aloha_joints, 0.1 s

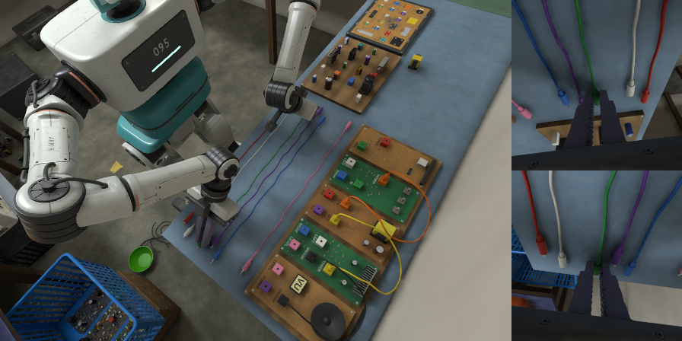R joints 105 29 -124 109 -93 95 -12, 410 -278 24, -1 -57 -82, 100 -3 0, 10. L joints 108 20 -128 105 -88 90 -13, 422 241 25, 2 57 -82, -100 3 0, 10. Torso joints 296. Base. Camera 681 -287 745, -34 32 -89, 81 58 -10
[1.890, 0.350, -2.231, 1.830, -1.540, 1.571, -0.227, 0.08, 1.834, 0.507, -2.170, 1.896, -1.630, 1.655, -0.215, 0.08, 0.296, 0.000, 0.000, 0.000]

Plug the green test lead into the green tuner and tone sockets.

[1.970, 0.417, -2.178, 1.872, -1.489, 1.593, -0.243, 0.00, 1.908, 0.551, -2.105, 1.924, -1.561, 1.683, -0.225, 0.00, 0.296, 0.000, 0.000, 0.000]
